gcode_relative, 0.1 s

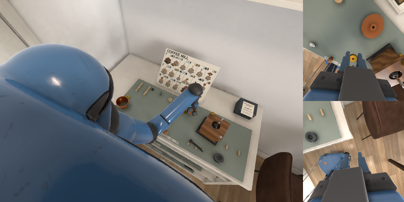R 366 -404 173, 26 2 -97, 9 -100 0, 28. L 527 155 141, 0 1 -100, 60 -80 0, 24. Base. Camera 82 47 882, 40 37 -84, 67 -74 0

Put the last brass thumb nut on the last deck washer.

T2 G91 G1 X1.2 Y-28.9 Z5.9 A0.2 B0.3 C9.7 S18.8
